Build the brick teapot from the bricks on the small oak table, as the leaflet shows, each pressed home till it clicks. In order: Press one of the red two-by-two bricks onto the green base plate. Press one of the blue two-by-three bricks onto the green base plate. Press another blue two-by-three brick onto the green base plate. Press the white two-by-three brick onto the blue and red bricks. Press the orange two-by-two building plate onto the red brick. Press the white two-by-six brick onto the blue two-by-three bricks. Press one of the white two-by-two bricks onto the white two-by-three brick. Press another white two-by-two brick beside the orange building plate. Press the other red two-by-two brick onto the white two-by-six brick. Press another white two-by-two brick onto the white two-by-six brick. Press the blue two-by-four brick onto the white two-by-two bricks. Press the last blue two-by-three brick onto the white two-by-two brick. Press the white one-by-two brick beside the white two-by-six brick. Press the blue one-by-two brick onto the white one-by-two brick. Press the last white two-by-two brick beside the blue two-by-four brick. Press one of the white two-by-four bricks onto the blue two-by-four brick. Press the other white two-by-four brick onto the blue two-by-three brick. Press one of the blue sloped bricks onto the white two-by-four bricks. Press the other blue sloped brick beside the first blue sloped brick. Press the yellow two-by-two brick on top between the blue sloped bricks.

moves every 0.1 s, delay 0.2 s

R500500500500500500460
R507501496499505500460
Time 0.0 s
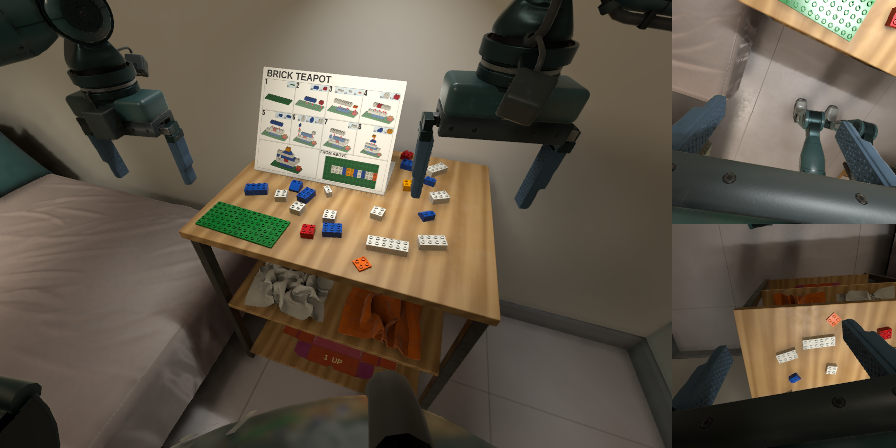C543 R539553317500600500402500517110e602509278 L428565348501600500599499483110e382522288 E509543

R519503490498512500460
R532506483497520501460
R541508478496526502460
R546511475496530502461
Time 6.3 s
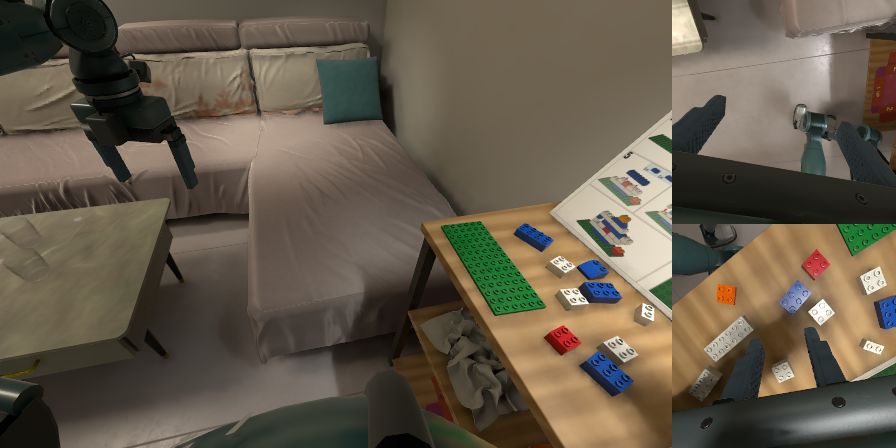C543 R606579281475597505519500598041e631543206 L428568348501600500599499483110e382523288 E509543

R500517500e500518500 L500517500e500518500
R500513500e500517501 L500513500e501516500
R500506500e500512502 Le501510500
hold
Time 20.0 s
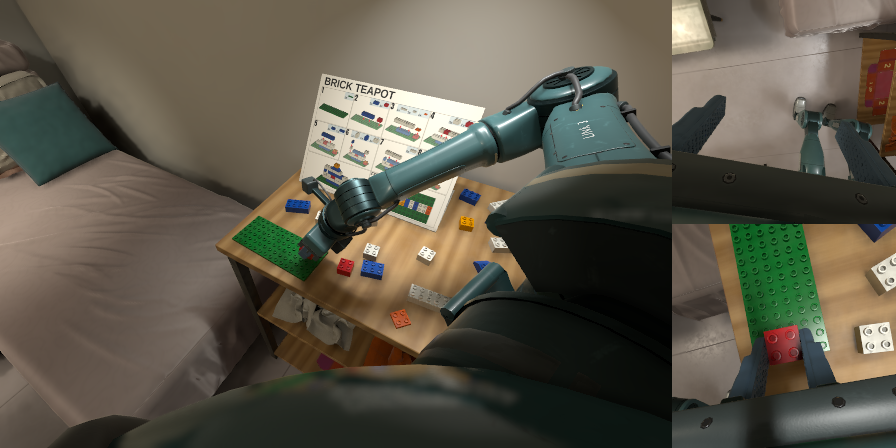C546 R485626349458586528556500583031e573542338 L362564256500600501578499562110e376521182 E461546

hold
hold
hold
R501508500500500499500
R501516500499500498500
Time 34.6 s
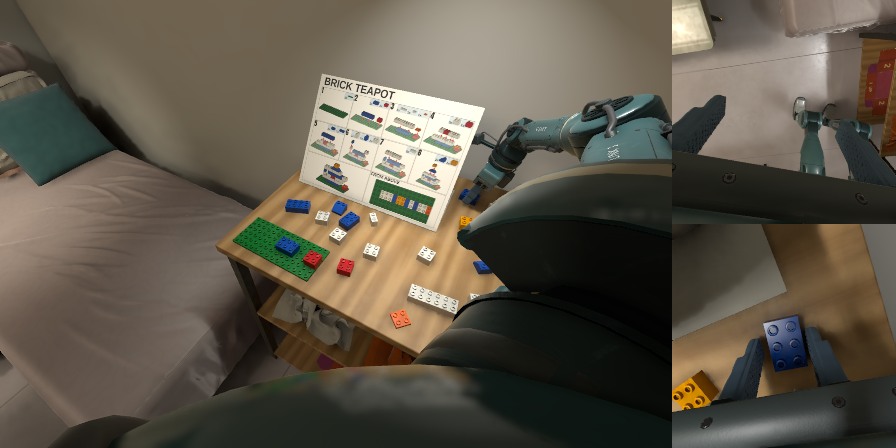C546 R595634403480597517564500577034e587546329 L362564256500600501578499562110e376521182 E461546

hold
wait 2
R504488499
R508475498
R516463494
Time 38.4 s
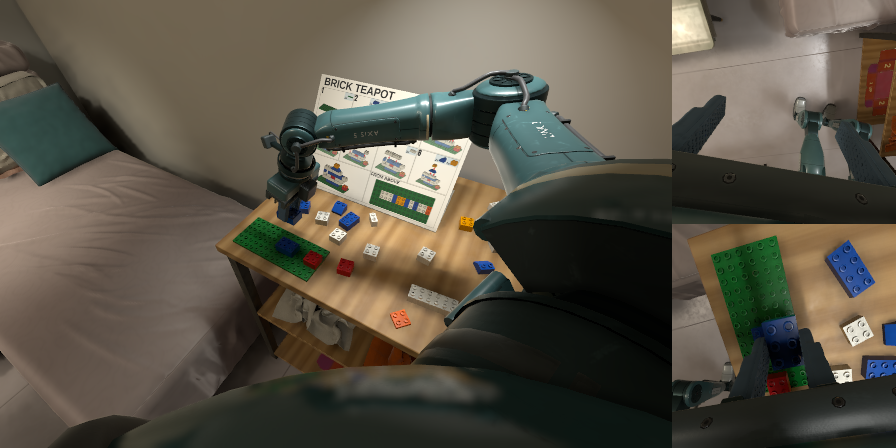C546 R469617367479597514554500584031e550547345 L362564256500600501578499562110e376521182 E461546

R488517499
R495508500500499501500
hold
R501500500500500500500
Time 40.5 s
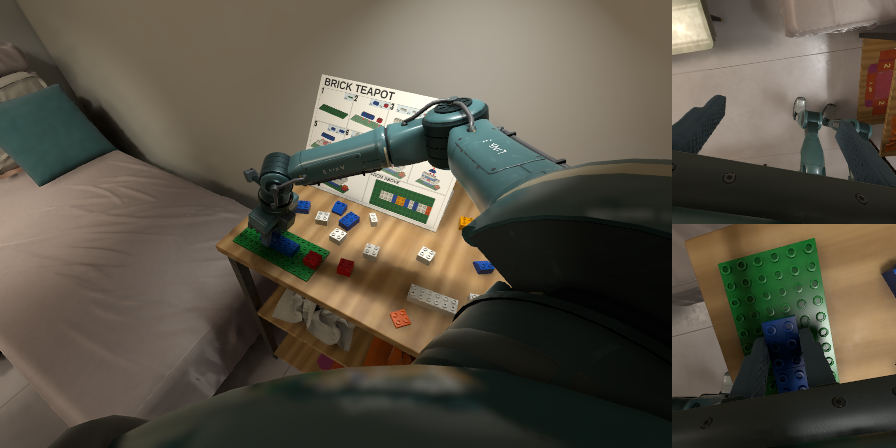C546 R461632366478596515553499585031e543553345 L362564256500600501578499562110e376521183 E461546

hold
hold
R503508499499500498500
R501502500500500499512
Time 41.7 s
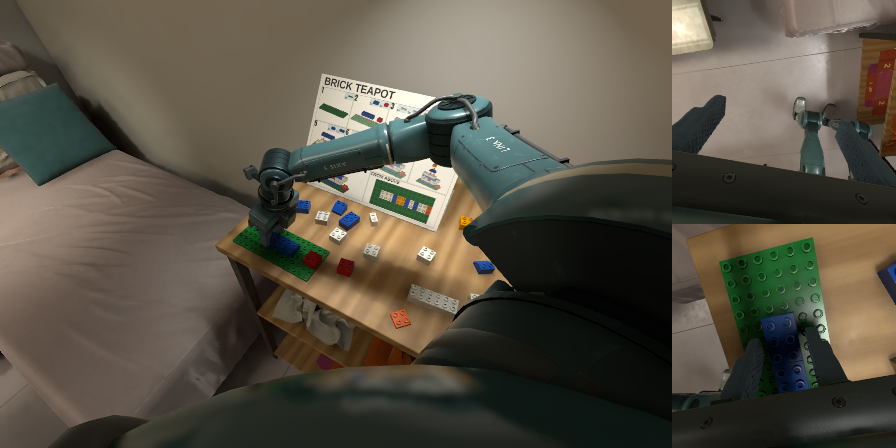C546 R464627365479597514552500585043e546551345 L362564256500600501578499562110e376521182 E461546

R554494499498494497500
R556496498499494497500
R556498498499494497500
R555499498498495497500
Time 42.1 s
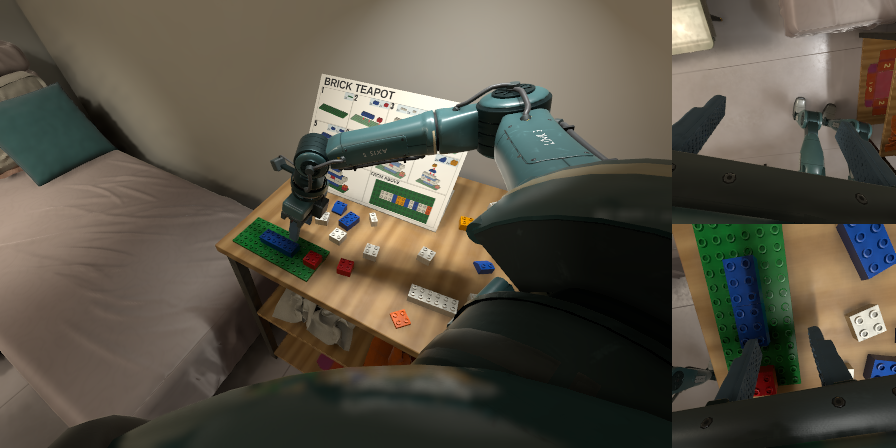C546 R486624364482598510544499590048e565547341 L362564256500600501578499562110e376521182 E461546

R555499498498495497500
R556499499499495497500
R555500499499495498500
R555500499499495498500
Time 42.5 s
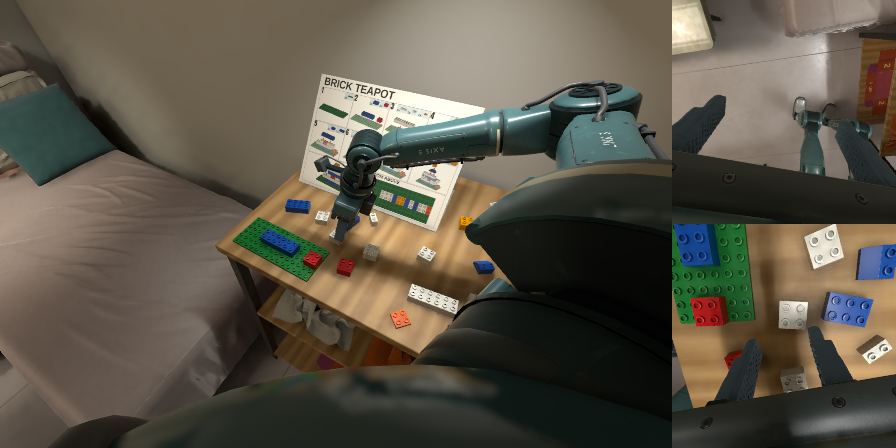C546 R511623363485599506536500593048e584544332 L362564256500600501578499562110e376521182 E461546

R555500498499495497500
R555500498499495497500
R555500499499495497500
R556500499499495497500
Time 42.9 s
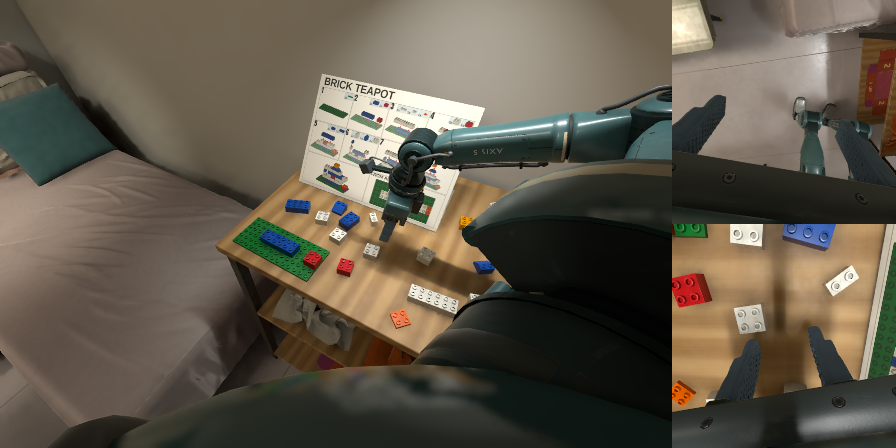C546 R538623361488599504528500596048e598540319 L362564256500600501578499562110e376521182 E461546

R556501499499495497500e521495472
R556501499500495497500e518497473
R555501499500495497500e515496474
R555501499499495497500e512495477
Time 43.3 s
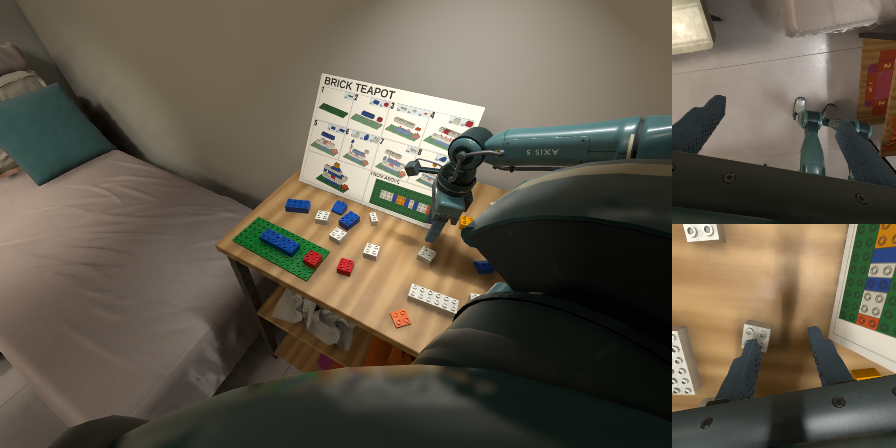C546 R560623360492600502521500598048e608537307 L362564256500600501578499562110e376521182 E461546

R555502499499494497500
R555502499500494497500
R551503499500494496500
R544504500500494497500
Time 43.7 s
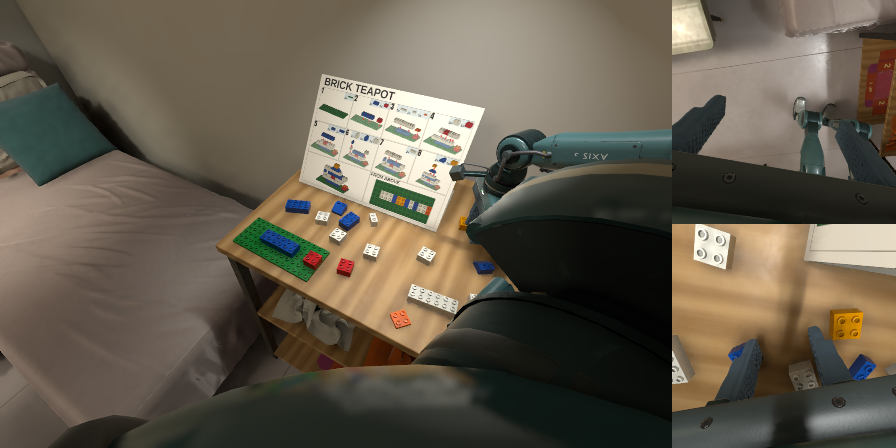C546 R588624359496600501512500599048e612535297 L362564256500600501578499562110e376521182 E461546

R531506500500495497500
R519509499500496497500
R508506500
hold
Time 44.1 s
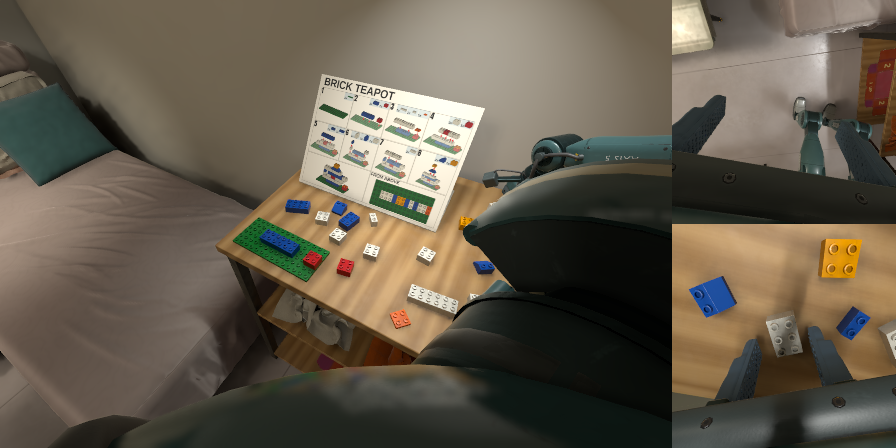C546 R599627359500600500505500600048e613534295 L362564256500600501578499562110e376521182 E461546

R500500500
hold
R500501500
R499506499e500504501
R499511498
R499514499
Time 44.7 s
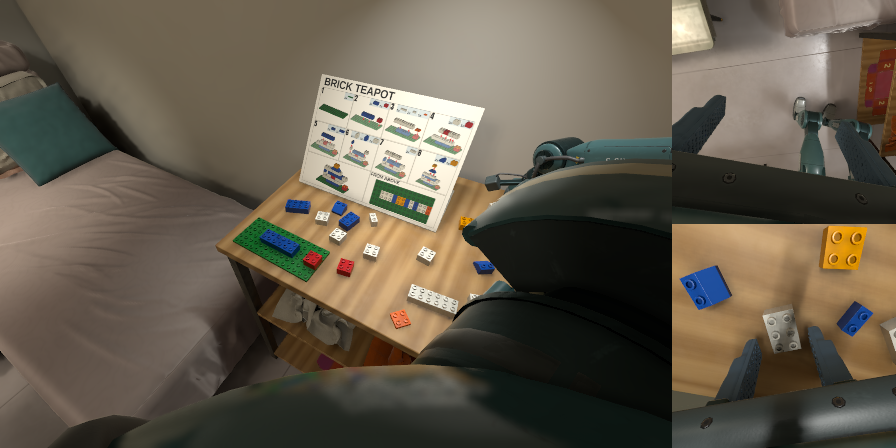C546 R600628359500600500505500600048e613535296 L362564256500600501578499562110e376521182 E461546

R500514500
R500510500
R500506500
hold
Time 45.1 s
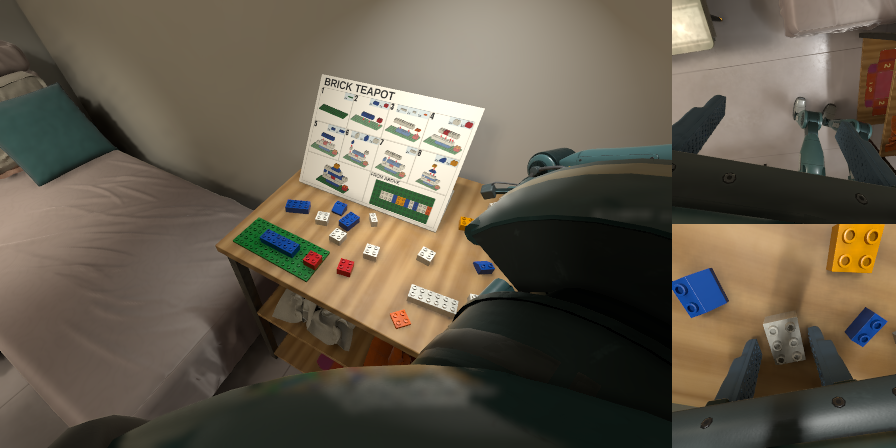C546 R600633359500600500505500600048e612536298 L362564256500600501578499562110e376521182 E461546

hold
R500500500499500500460
R500500500499500500460
R500500500500500500460
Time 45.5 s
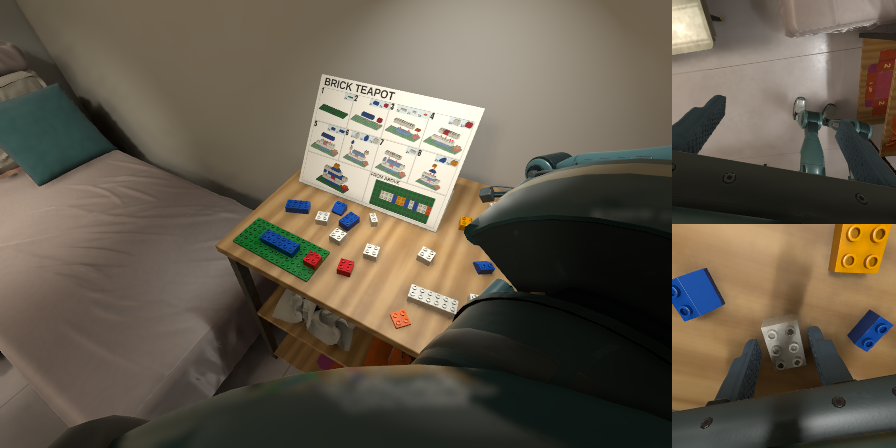C546 R600634359500600500505500600048e611536299 L362564256500600501578499562110e376521182 E461546

R500500500501501500462
hold
R500500500500500500500
hold
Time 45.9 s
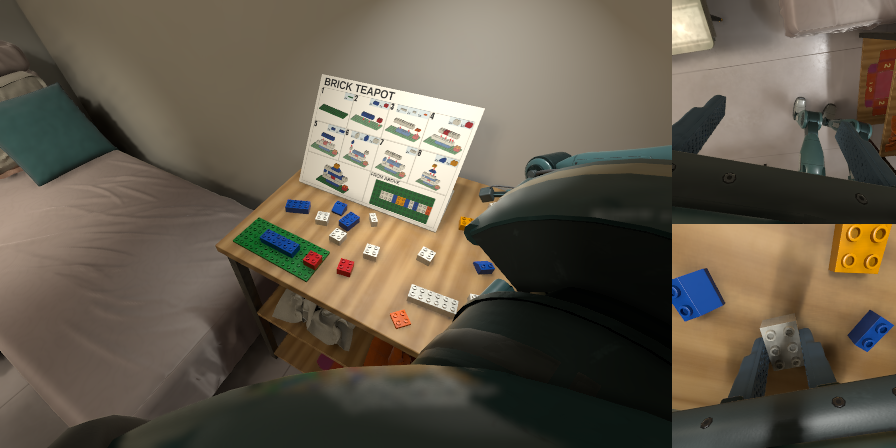C546 R600634359500600500506500600031e611536299 L362564256500600501578499562110e376521182 E461546

hold
R496489499
R490479497
R475480492500501500500
R459485489e501499497
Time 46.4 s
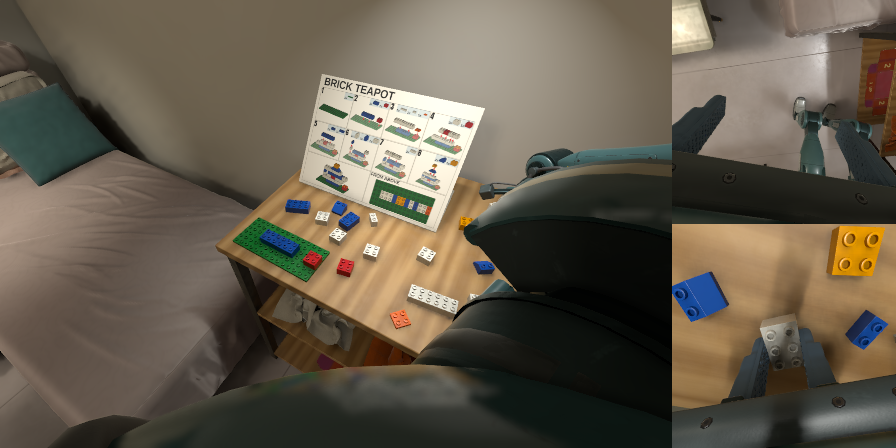C546 R596629358500600500506500600031e612535297 L362564256500600501578499562110e376521182 E461546

R451489488500501500500e499501502
R449491488500502500500e498502506
R449494487
R449495487
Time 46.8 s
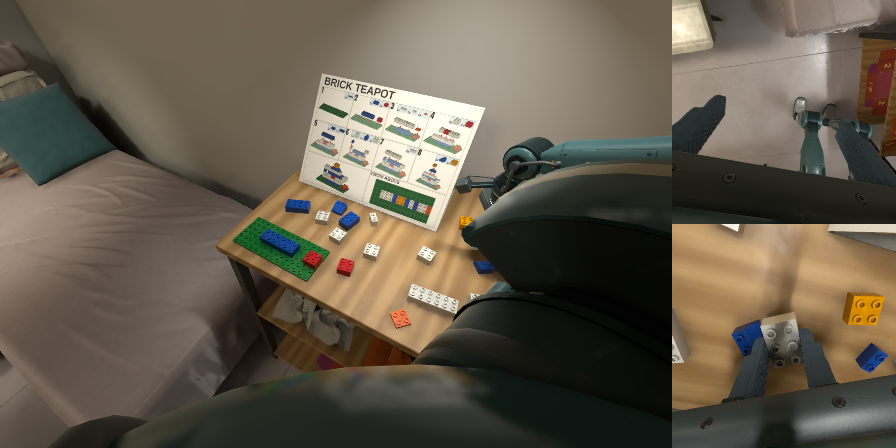C546 R575624353501600501508499600031e612534297 L362564256500600501578499562110e376521182 E461546

R449497486499501501500
R449497487499502501500
R449497487
R449498487500501500500
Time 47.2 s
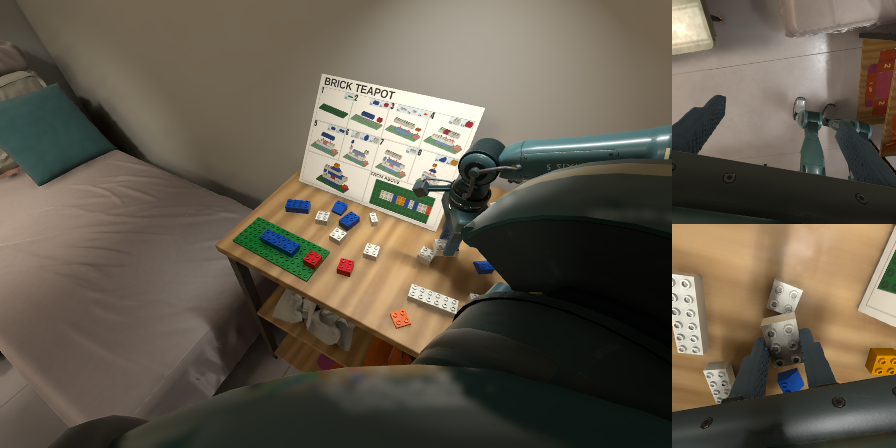C546 R555622348500600500510500600031e608536306 L362564256500600501578499562110e376521182 E461546

R449499486
R449498487500501500500
R449498487500502500500
R449499487500502501500
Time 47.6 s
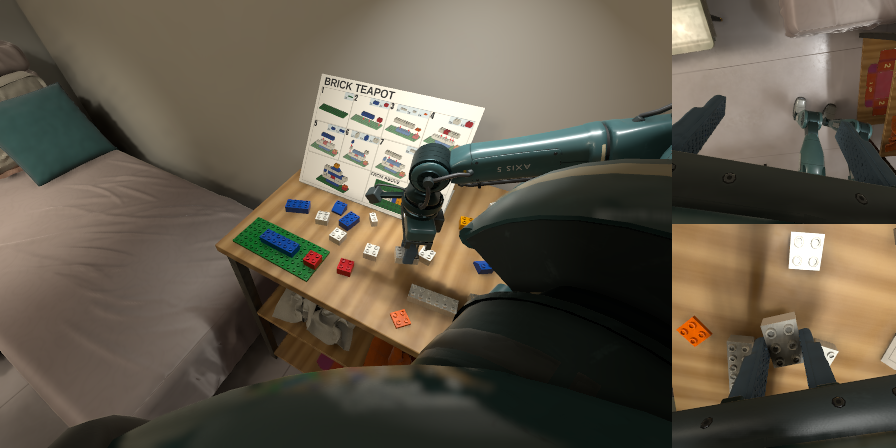C546 R532621342501600500511500599031e598540320 L362564256500600501578499562110e376521182 E461546

R450500487e459508532
R451500487500501500500
R454499489
R460499489500501501500
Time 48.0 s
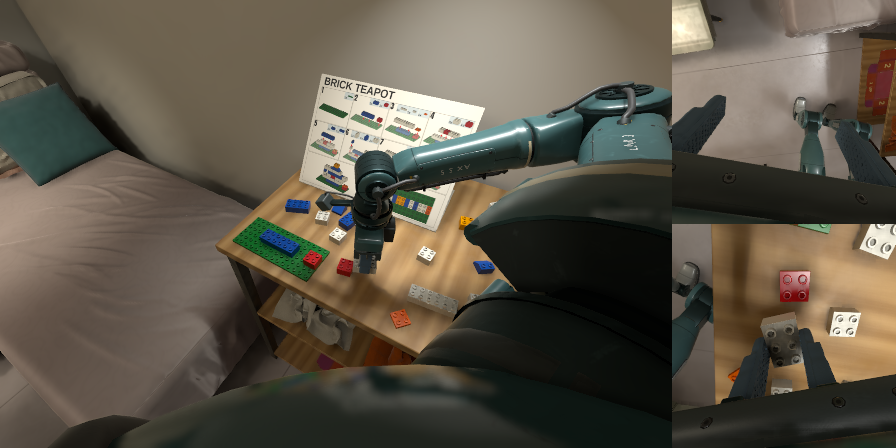C546 R507621336501600500513500599031e580544335 L362564256500600501578499562110e376521182 E461546

R469499491500501501500
R478500494
R488500497
hold
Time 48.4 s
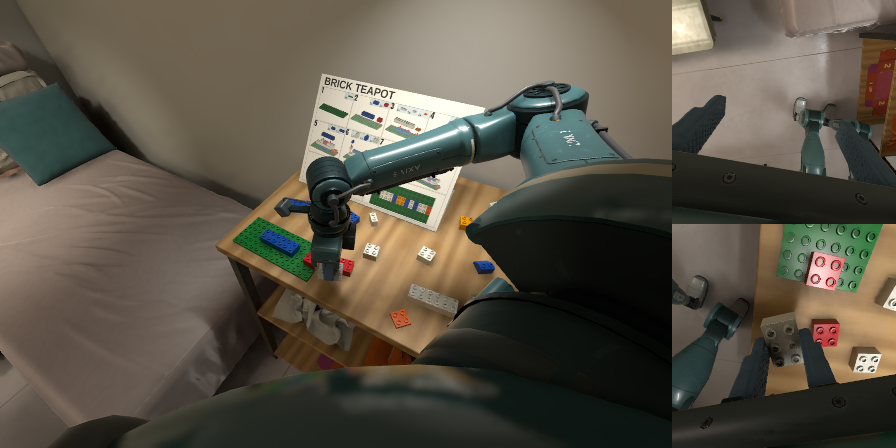C546 R495621333500600500514500599031e567547341 L362564256500600501578499562110e376521182 E461546

hold
hold
B501501496
B506503483
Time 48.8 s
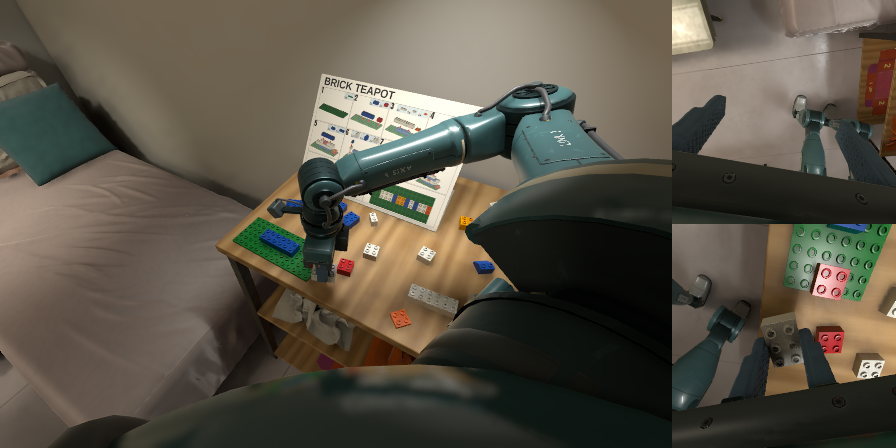C546 R494621333500600500514500599031e566547341 L362564256500600501578499562110e376521182 E461546

B512505466
B518507451
B522509441
B523510437
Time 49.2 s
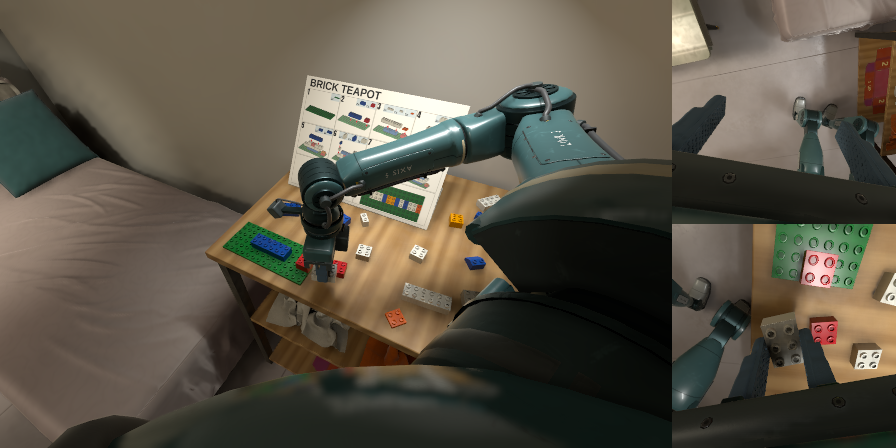C546 R494621333500600501514499599031e566547341 L362564256500600501578499562110e376521182 E461546

B523509437
B521508443
B516506455
R500500500 B510504470
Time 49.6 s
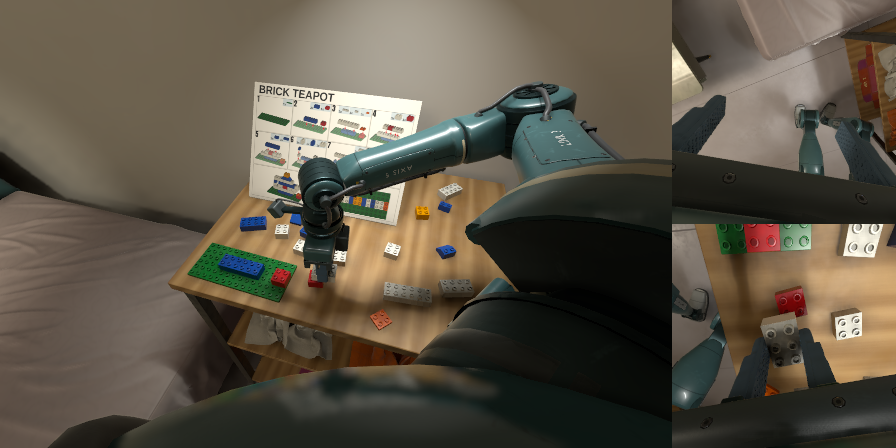C546 R494621333500600500514500599031e566547341 L362564256500600501578499562110e376521182 E461546

B504502487
hold
hold
R490498500 B500500499
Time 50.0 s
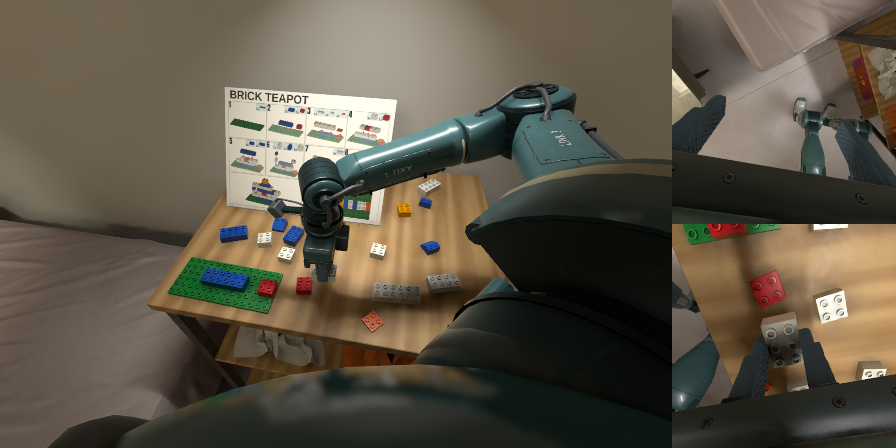C546 R494621333500600500514500599031e566547341 L362564256500600501578499562110e376521182 E461546

R478497500500501500500
R467496500500502500500
R459495499500502500500
R455495499500503500500
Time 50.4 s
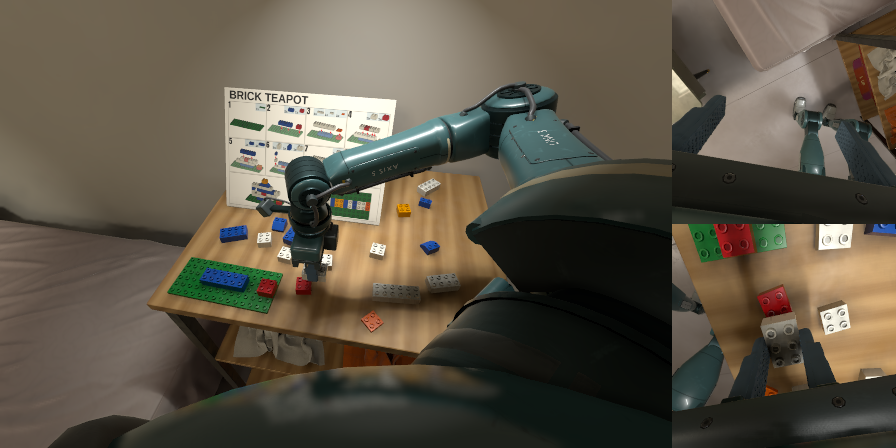C546 R483619333500600500516500599031e557548344 L362564256500600501578499562110e376521182 E461546

R454496500
R453497500500502501500
R454499499501503501500
R460502499
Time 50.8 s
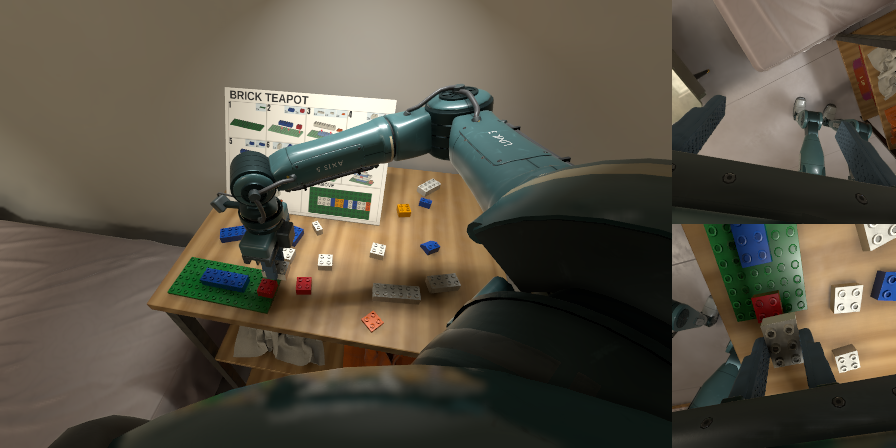C546 R462618333500600500520500598031e537550345 L362564256500600501578499562110e376521182 E461546

R468504500500502500500
R480509500
R491512500
R498509500
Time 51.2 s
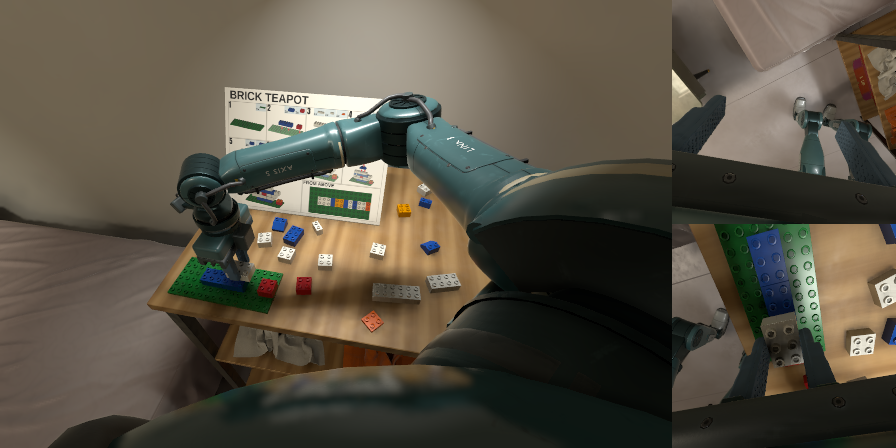C546 R450621333501600500522500598031e523552343 L362564256500600501578499562110e376521182 E461546

hold
hold
hold
R501504501
R502508502
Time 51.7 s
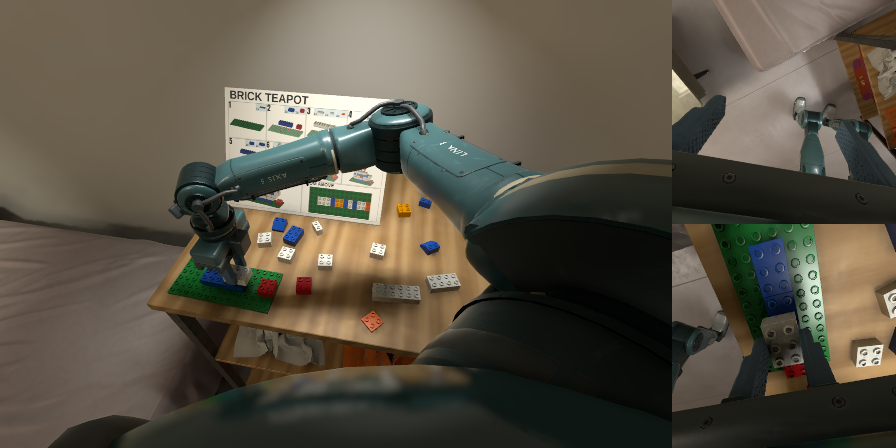C546 R450622333500600501522499598031e523553343 L362564256500600501578499562110e376521182 E461546

R501508502
R500505501
R500503500
R500504500
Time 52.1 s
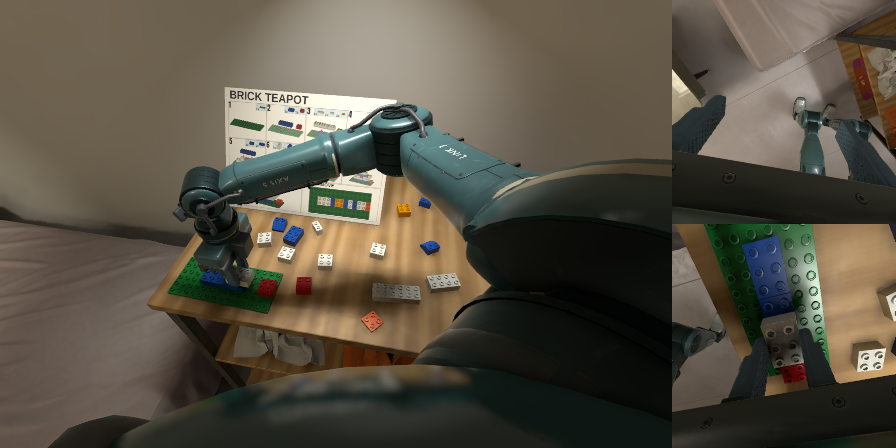C546 R450625334500600500522500598031e523555342 L362564256500600501578499562110e376521182 E461546

R501506500
R502508500500500499500e499499500
R503511499499500498500
R503512499
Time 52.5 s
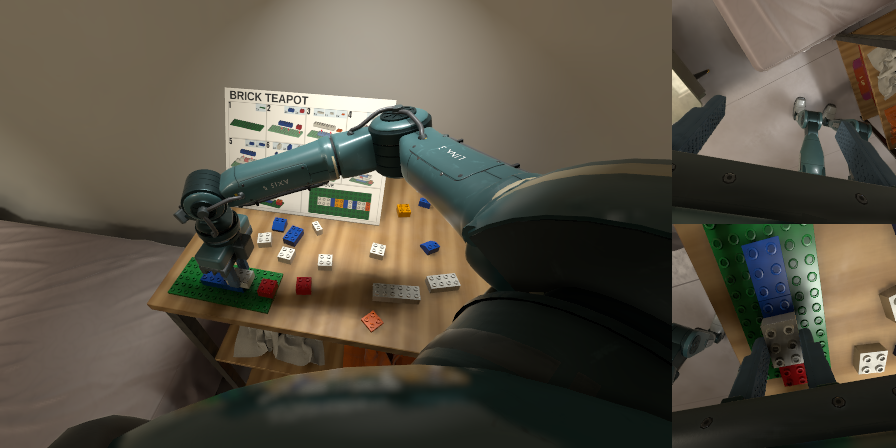C546 R450627334500600501522499598031e523554343 L362564256500600501578499562110e376521182 E461546

R504512499
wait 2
R502506499
R501502500500500500512
R500501500
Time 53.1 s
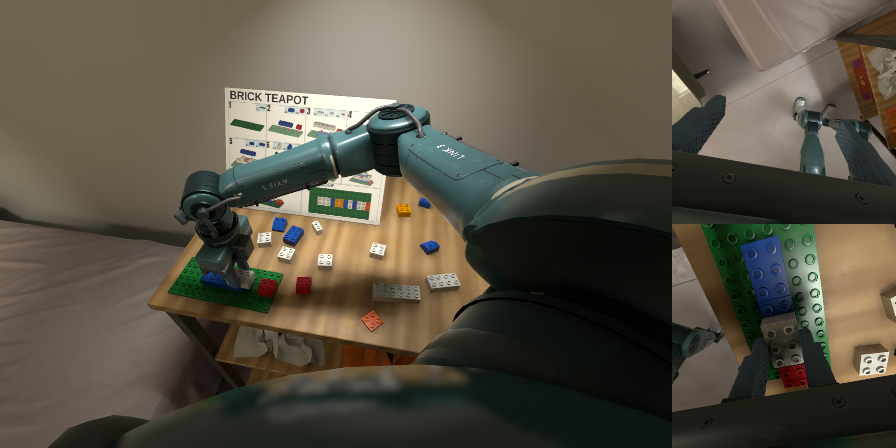C546 R450627334500600501522499598031e522554343 L362564256500600501578499562110e376521182 E461546

R500500500
hold
R501498500500501500500
R503489499500503500500
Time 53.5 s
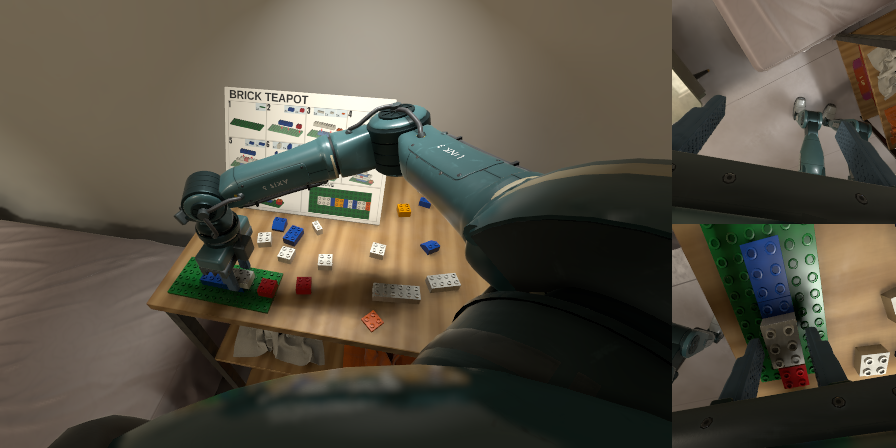C546 R450627334500600501522499598043e522554343 L362564256500600501578499562110e376521182 E461546

R508481498500505500500
R524485493499510500500
R541493488499514500505
R550498486500515500500
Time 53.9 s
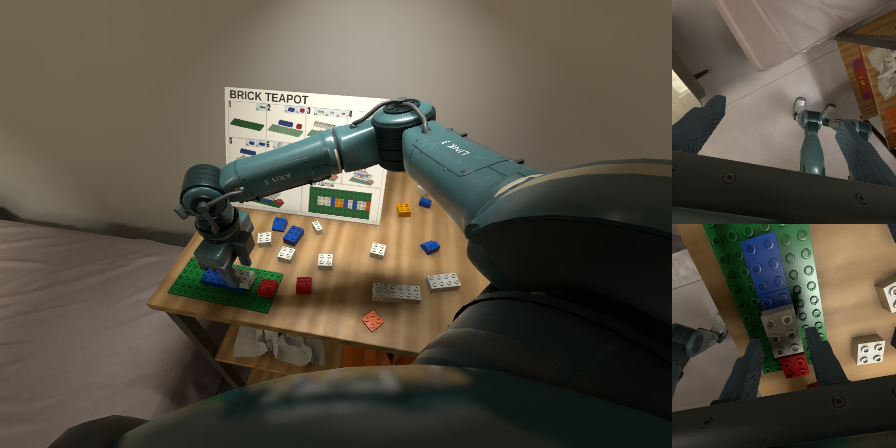C546 R453621333500600501528499596043e528551344 L362564256500600501578499562110e376521182 E461546

R551500485500514500500
R550501485500513500500
R550501485499513499500
R551502485499513499500
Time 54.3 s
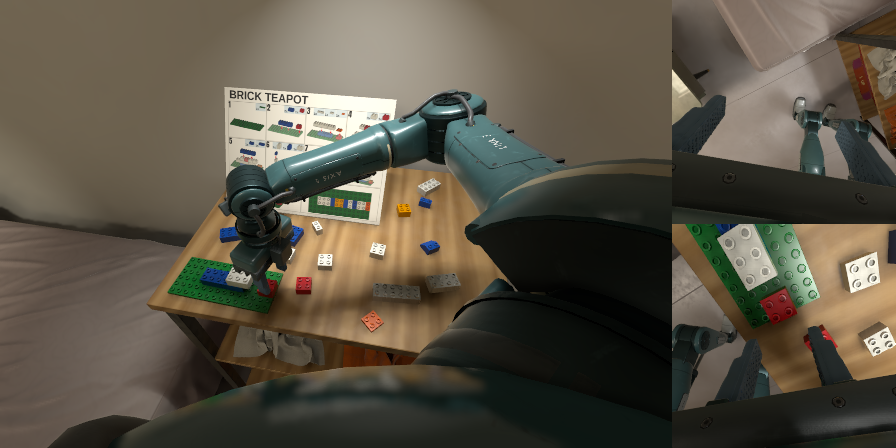C546 R478620326499600501551500586048e549551345 L362564256500600501578499562110e376521182 E461546

R550503486500513500500
R550504486500514500500
R549505486500514499500
R544506486499513499500
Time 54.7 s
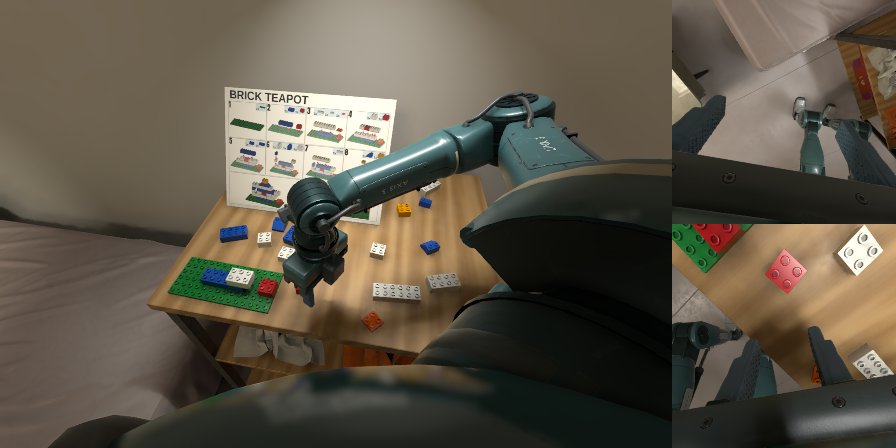C546 R497621320499600500565500576048e570550339 L362564256500600501578499562110e376521182 E461546

R537508488499512500500
R526511493500510500500
R514512496500508500500
R505508499
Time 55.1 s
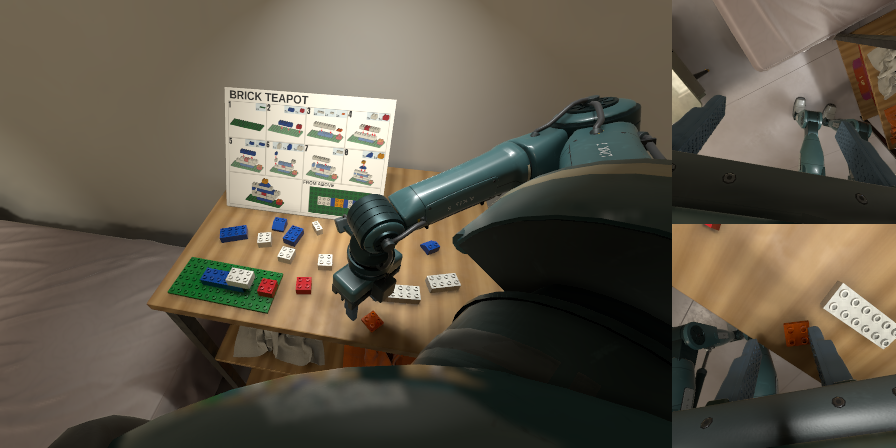C546 R515624314500600500579500561048e586547330 L362564256500600501578499562110e376521182 E461546

R502503500
hold
hold
hold
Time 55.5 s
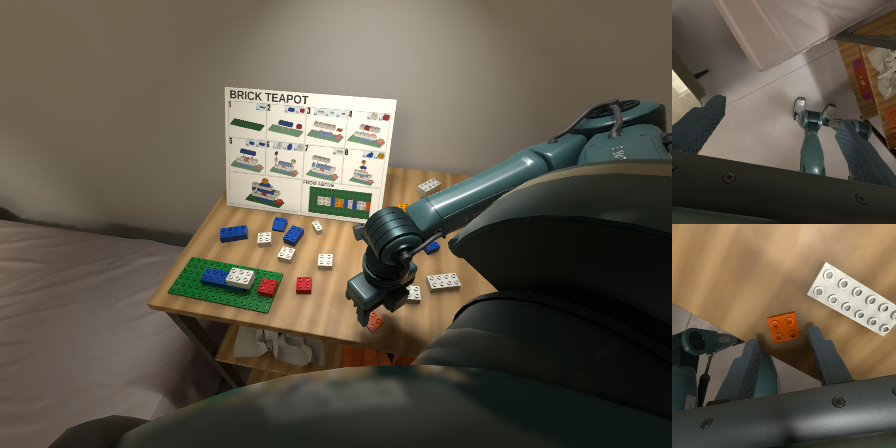C546 R518627313500600500582500557048e587548330 L362564256500600501578499562110e376521182 E461546

hold
R499500501
hold
R499500500
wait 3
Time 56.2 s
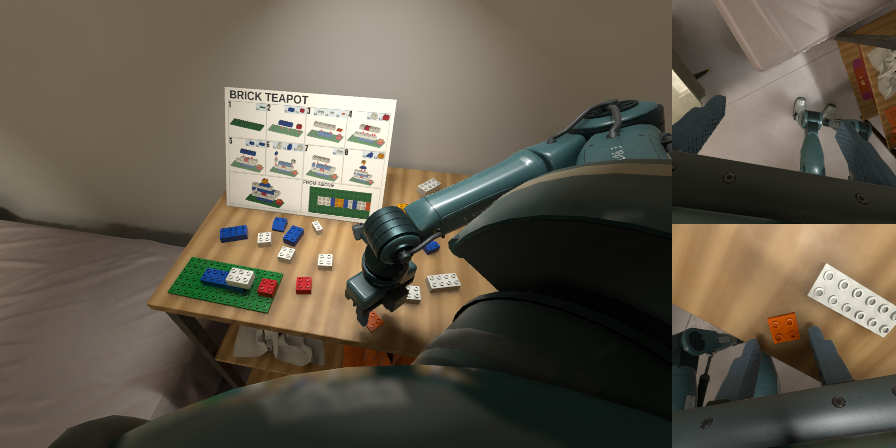C546 R517627313500600500582500557048e587548330 L362564256500600501578499562110e376521182 E461546

R499506499500500499500
R498512498e493503506
R499516499e493503505
R500516500
R500512499
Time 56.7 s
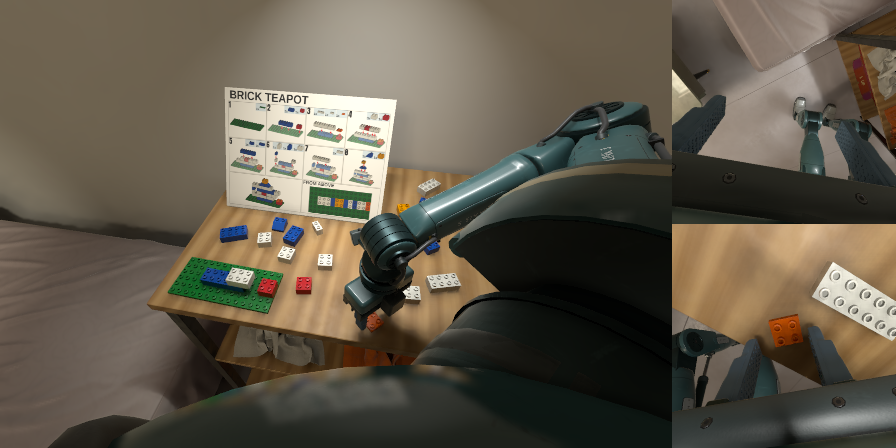C546 R517632313500600500582500557048e584549332 L362564256500600501578499562110e376521182 E461546

R500506500
R500503500
hold
hold
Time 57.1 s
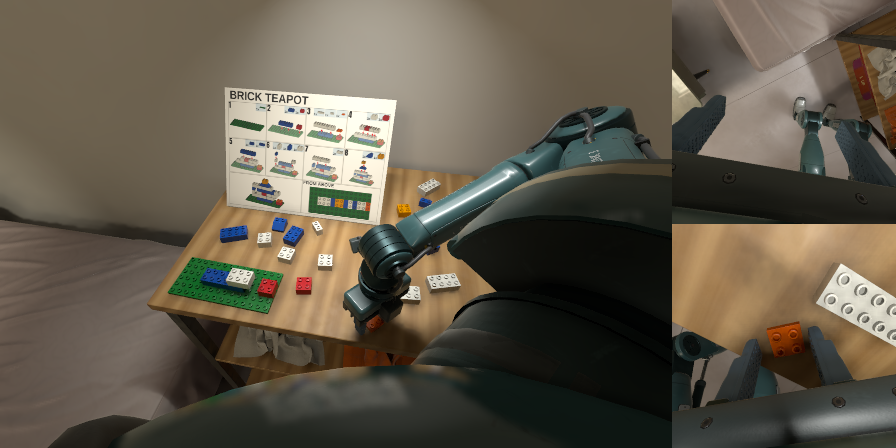C546 R517635313501600500582500557048e583551332 L362564256500600501578499562110e376521182 E461546

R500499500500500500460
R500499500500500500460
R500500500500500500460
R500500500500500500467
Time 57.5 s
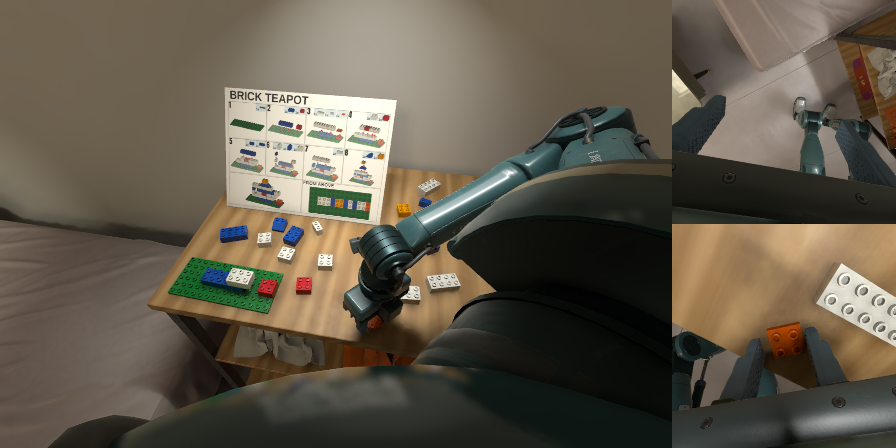C546 R517635313501600500582500557033e583551332 L362564256500600501578499562110e376521182 E461546

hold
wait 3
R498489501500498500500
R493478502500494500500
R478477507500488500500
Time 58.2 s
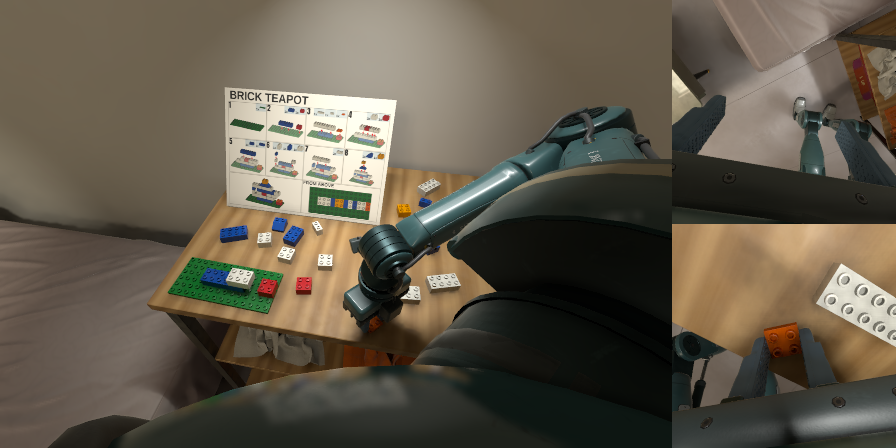C546 R517633313500600500581500558031e583550332 L362564256500600501578499562110e376521182 E461546

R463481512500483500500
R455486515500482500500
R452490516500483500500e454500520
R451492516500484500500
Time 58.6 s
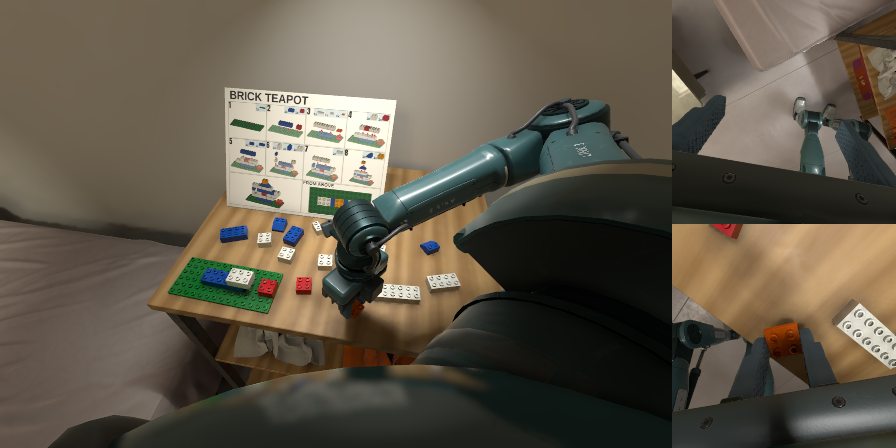C546 R500624319500600500564500577032e572550338 L362564256500600501578499562110e376521182 E461546

R451494516501485500500
R451495516501484501500
R452496516500484501500
R456499514500484501500
